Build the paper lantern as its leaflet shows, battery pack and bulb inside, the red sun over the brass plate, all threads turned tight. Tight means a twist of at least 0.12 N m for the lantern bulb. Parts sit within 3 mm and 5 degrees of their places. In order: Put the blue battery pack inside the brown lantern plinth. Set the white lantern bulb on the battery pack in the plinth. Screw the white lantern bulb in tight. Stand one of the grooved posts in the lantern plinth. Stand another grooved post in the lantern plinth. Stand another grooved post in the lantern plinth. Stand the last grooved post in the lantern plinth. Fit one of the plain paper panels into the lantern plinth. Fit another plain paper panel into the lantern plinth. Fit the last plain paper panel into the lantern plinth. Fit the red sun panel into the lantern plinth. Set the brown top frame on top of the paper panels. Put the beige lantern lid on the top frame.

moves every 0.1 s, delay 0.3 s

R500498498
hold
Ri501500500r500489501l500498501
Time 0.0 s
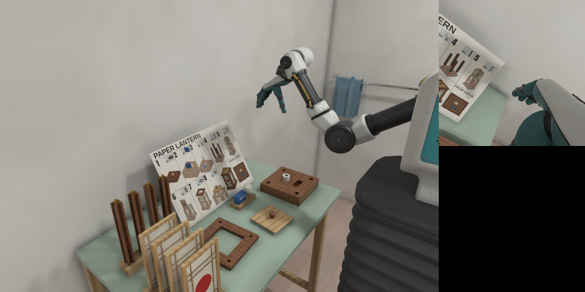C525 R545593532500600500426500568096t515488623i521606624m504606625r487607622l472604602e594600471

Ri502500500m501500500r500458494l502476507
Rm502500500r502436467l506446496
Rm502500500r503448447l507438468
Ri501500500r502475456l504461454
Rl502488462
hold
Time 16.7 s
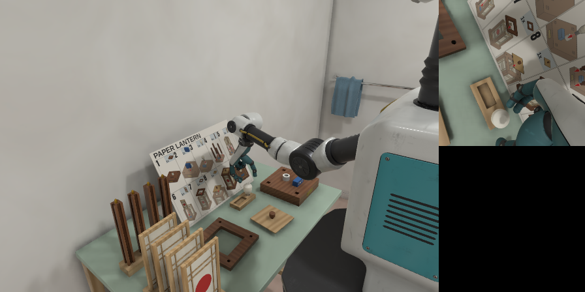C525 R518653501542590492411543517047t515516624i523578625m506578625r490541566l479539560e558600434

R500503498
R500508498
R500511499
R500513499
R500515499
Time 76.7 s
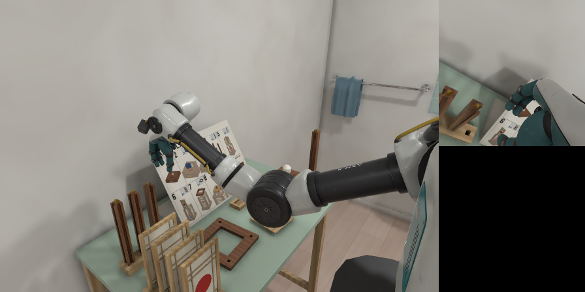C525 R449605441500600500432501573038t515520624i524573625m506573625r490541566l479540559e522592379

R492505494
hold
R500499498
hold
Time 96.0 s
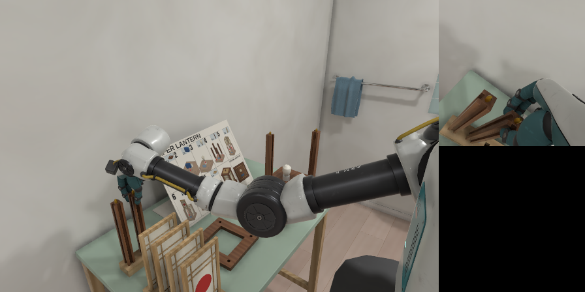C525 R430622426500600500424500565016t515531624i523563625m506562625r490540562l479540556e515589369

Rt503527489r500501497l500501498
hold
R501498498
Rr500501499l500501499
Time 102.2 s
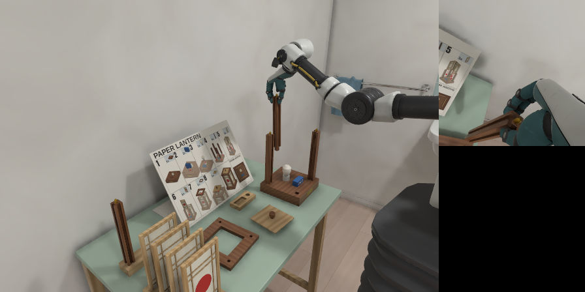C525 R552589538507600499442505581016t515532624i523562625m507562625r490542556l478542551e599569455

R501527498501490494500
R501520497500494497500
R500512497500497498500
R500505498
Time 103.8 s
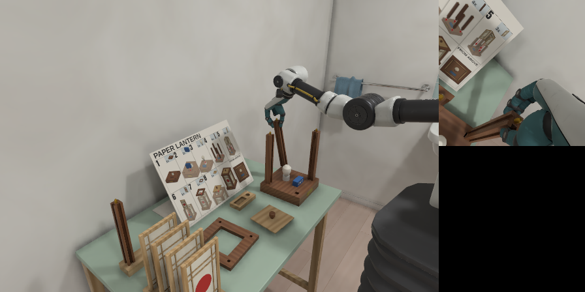C525 R553614538521598501424515563016t515532624i523562625m507562625r490542556l478542551e601573455

R495499497
R494498497
R496499497
hold
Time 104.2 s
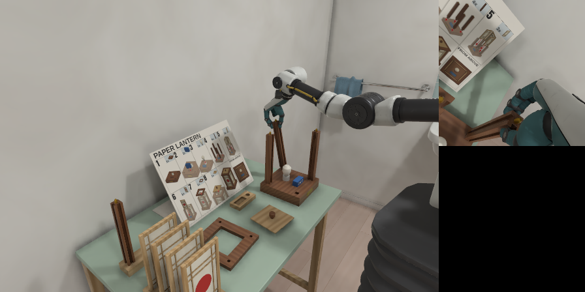C525 R552614539521598501424515563016t515532624i523562625m507562625r490542556l478542551e600573455

R501500498500500501500
R503499498500500502500
R506499498501500503500
R507498498501499503500
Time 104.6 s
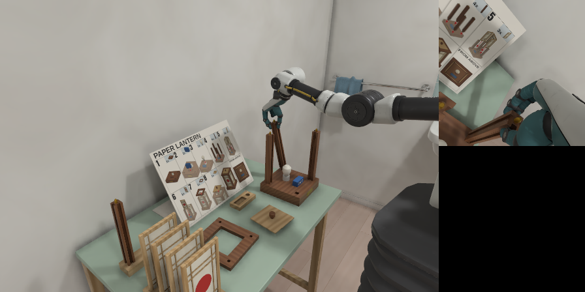C525 R551615538521598501424515563015t515532624i523562625m507562625r490542556l478542551e600571455

R508498498500499503500
R508497499500500503500
R507498498500500503500
R507499498500500503500
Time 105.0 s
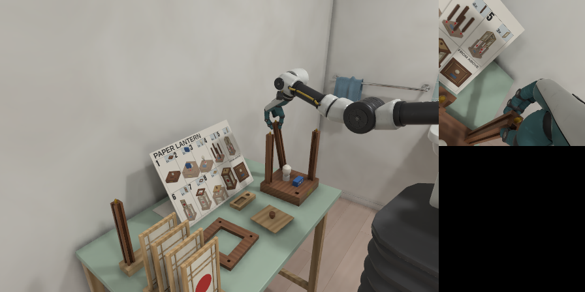C525 R553615538518598502423512562015t515532624i523562625m507562625r490542556l478542551e601576455

R507498498
R507499499500500503500
R507498499500500503500
R507499499499500503500
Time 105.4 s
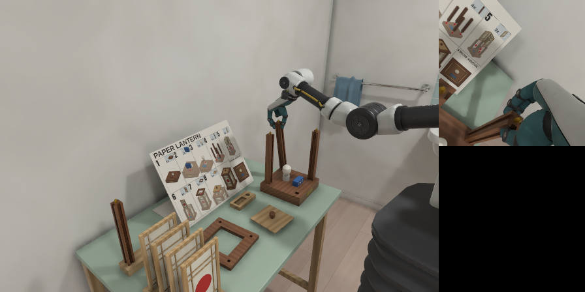C525 R555615538514599502422510562015t515532624i523562625m507562625r490542556l478542551e604581455

R507498499500500503500
R507499499500500503500
R507500499500500503500
R506499499500500503500
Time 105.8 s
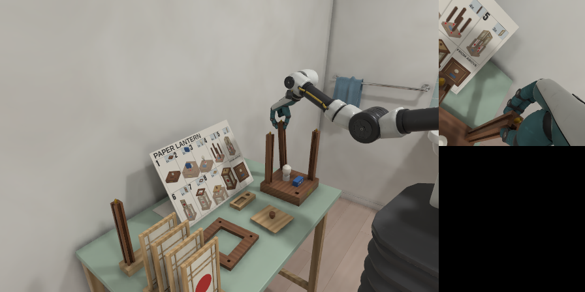C525 R558615539510599501422507562015t515532624i523562625m507562625r490542556l478542551e607584455

R506500498500500503500
R506499498500500503500
R506499499
R506501499499500502500
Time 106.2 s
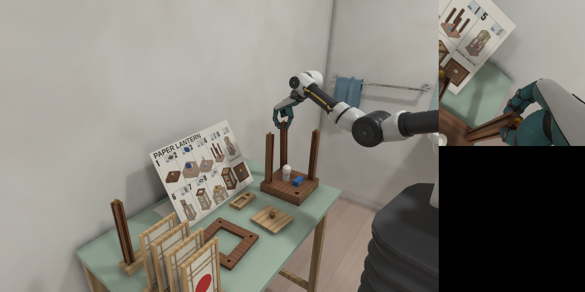C525 R560616539506600501422504562015t515532624i523562625m507562625r490542556l478542551e610587455

R505502498499500502500
R503503498500500502500
R501503498
R500503499
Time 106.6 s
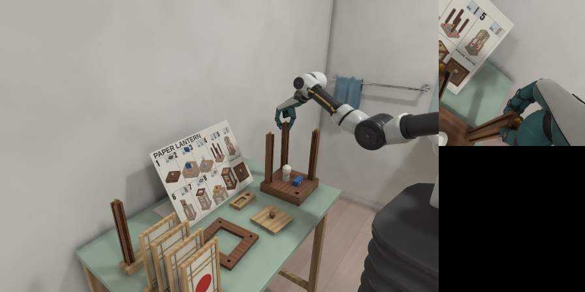C525 R563617539503600501422502562015t515532624i523562625m507562625r490542556l478542551e612590456

R500502499
R500503498
R500504498
R500498499
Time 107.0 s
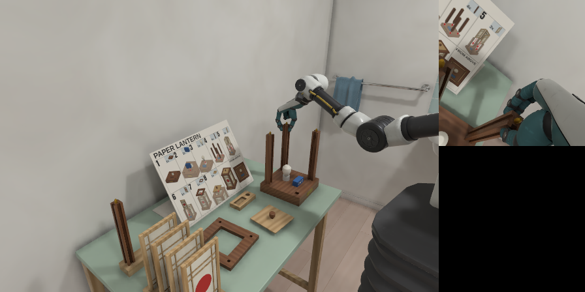C525 R563618539501600501422500562015t515532624i523562625m507562625r490542556l478542551e614592455

hold
hold
hold
hold
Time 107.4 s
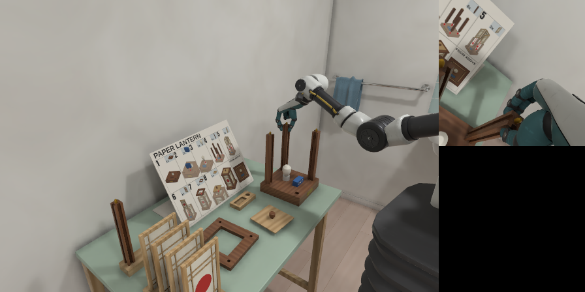C525 R563618539501600501422500562015t515532624i523562625m507562625r490542556l478542551e614592455

hold
Rt503526490i498488496r499501500
R500498498t502519493i499492497m499492496r500500501l501499501
Rt501503498i500502499m499502499r500498506l501499503
Rt500491500i500509500m500510500l501497506
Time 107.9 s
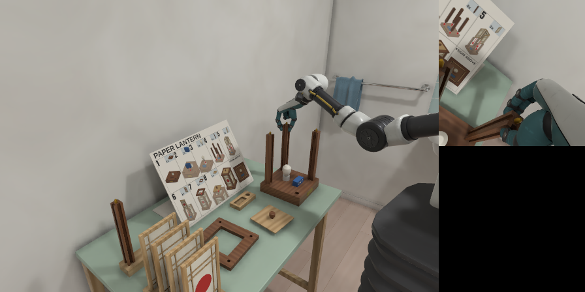C525 R563618539501600501422500562015t515532624i523562625m507562625r490542556l478542551e614591455

Rt500489501i500510501m499511501r500498508l500499505
R500498498t499488501i500509501m500510501l500499503
Rt500494501i500503501m500504501r500500504l500500502
Rt500499500m500501500
Ri500499500m500499500l500500502
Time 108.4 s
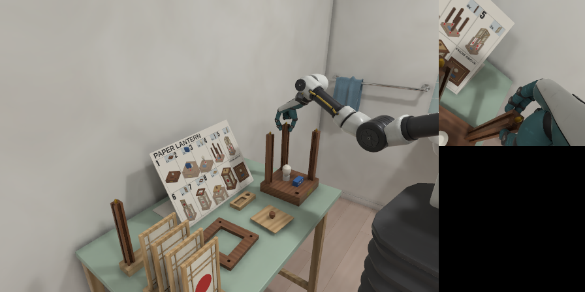C525 R563618539501600501422501562029t515526624i523570625m507570625r490540562l479539556e614592455

hold
Rl501500502
hold
hold
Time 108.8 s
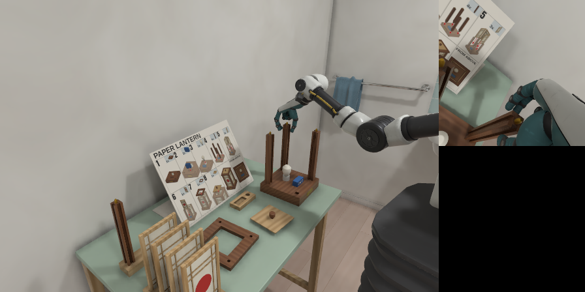C525 R563618539501600501422501562038t515521624i523573626m506574626r490540566l478539558e614592455

R500496498
R500492498
R500486498
R500479499
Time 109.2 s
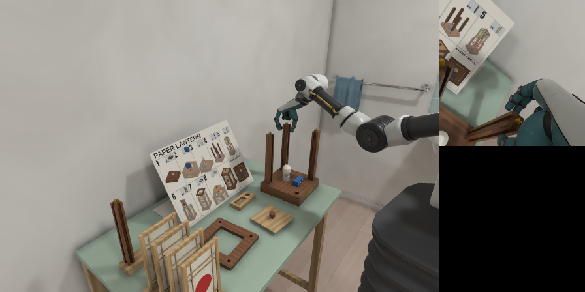C525 R563618539501600501422501562037t515521624i523573626m506573626r490540566l479539560e614592455

R500472498
R502465498
R517468498
R534477498
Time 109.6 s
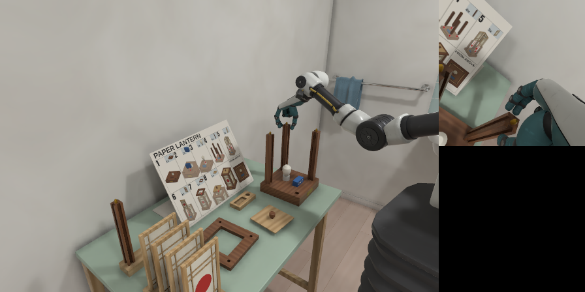C525 R563614539501600501422500562037t515521624i523573626m506573626r490540566l479539560e613590456

R547486497
R550488496
R544489496
R535489497
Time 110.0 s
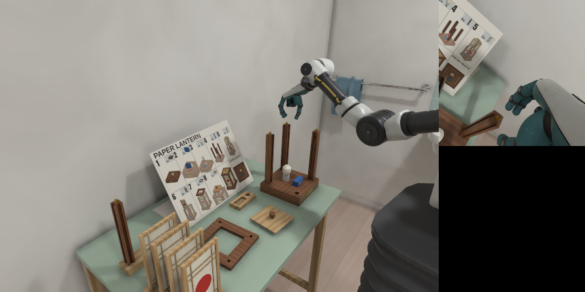C525 R569604539501600501422500562037t515521624i523573626m506573626r490540566l479539560e616589459

R523491497
R514493498
R507496498
hold
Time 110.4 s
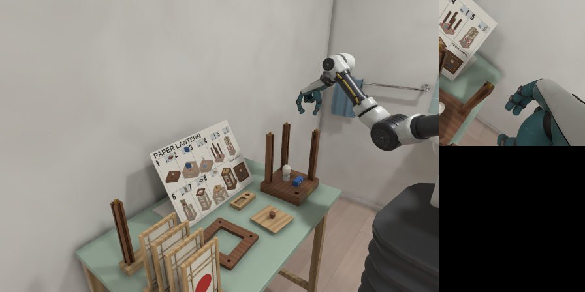C525 R586600538501600501422500562037t515521624i523573626m506573626r490540566l479539560e629594461

hold
hold
B500501502
B501505509
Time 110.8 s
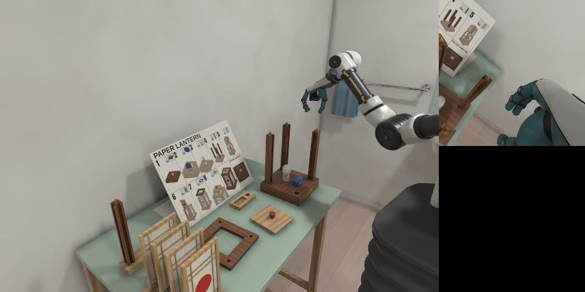C525 R590598538501600501422500562037t515521624i523573626m506573626r490540566l479539560e632594462

B503510519
R497498497 B505517531
B507523542
B508528551
B509532560
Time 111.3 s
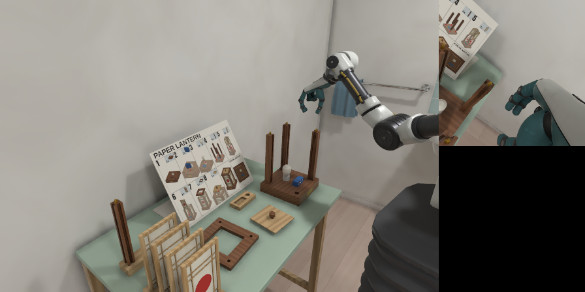C525 R585598536501600501420500560037t515521624i523573626m506573626r490540566l479539560e628594462

B510537568
B511541574
B511543579
B511545583
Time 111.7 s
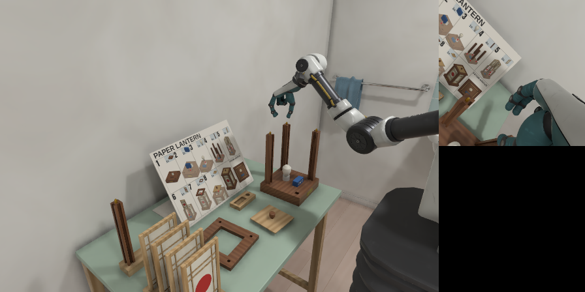C525 R550598525501600501413501549037t515521624i523573626m506573626r490540566l479539560e604594457

B511546585
B512547584
B512546584
B511544581
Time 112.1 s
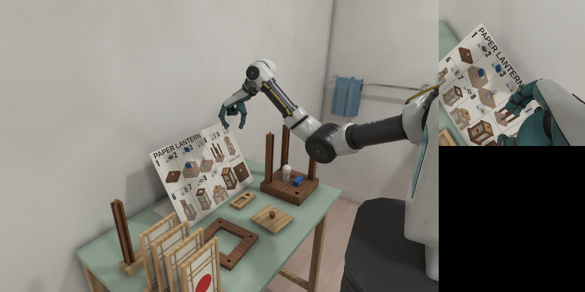C525 R500598499501600501404501528037t515521624i523573626m506573626r490540566l479539560e567594444

B510541576
B510538569
B509535563
B508530554
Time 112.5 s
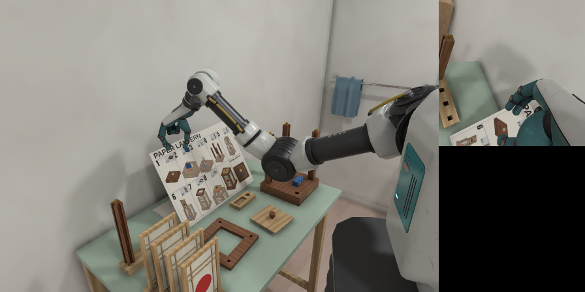C525 R454598458501600501400501505037t515521624i523573626m506573626r490540566l479539560e533594422

B506524544
B505518534
B504512523
B502506512
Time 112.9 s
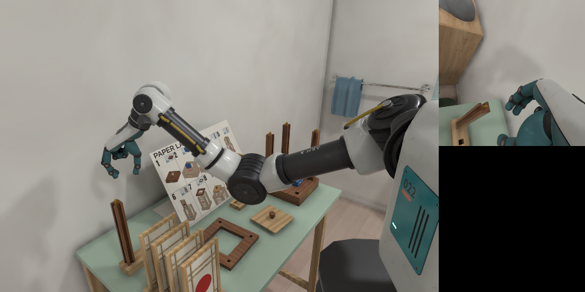C525 R426598420501600502401501487037t515521624i523573626m506573626r490540566l479539560e510594399

hold
hold
hold
hold
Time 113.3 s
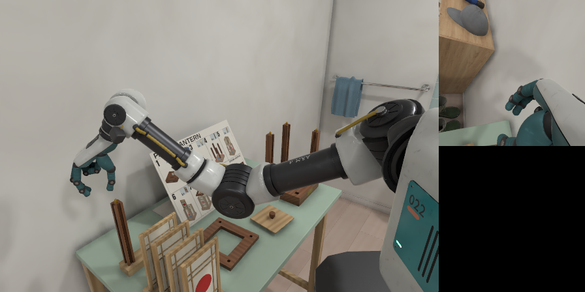C525 R417598404500600502402501479037t515521624i523573626m506573626r490540566l479539560e503594389

hold
hold
hold
hold
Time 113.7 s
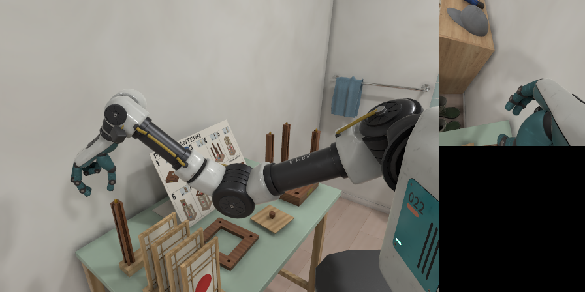C525 R418598405500600501402500479037t515521624i523573626m506573626r490540566l479539560e503594389

R502499500500498500500
R502500501500496500500
R503502503500492500500
R504504506500488500500
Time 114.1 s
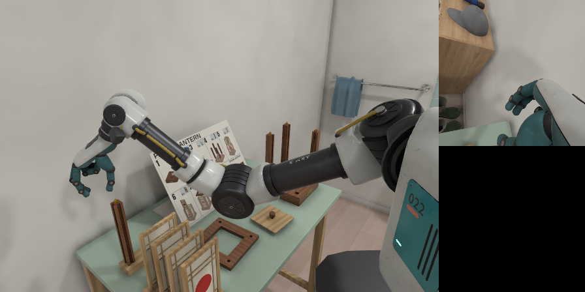C525 R417598404500600502402501479037t515521624i523573626m506573626r490540566l479539560e503594389

R505506509500484500500
R505508512499481500500
R506507512499480501500
R506506512499479500500
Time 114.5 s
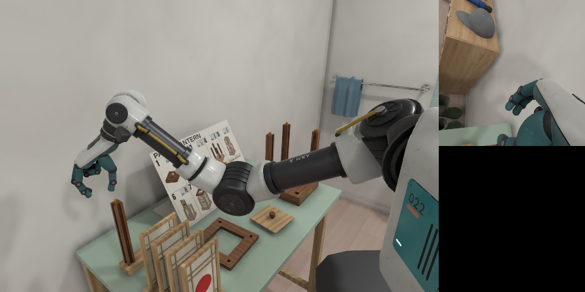C525 R418600406500600502405501470037t515521624i523573626m506573626r490540566l479539560e503593391

R506504511500479500500
R505503510500480500500
R505504509500483500500
R505505507499487500500
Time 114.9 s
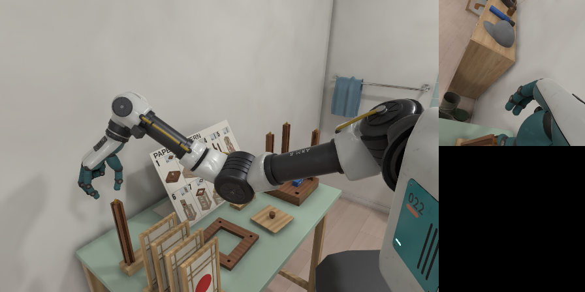C525 R420603411500600501416500446037t515521624i523573626m506573626r490540566l479539560e504589398

R504506505499491500500
R503507502500495500500
R502504500
hold
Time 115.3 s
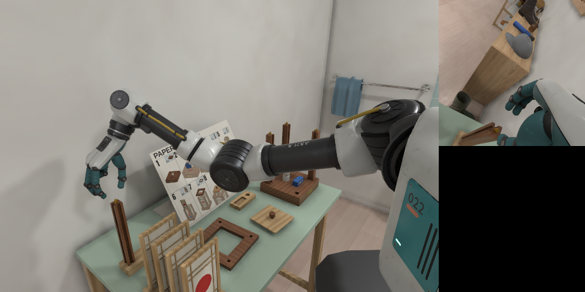C525 R421606415500600500431500428037t515521624i523573626m506573626r490540566l479539560e502583400

hold
hold
R501501499
R501504499
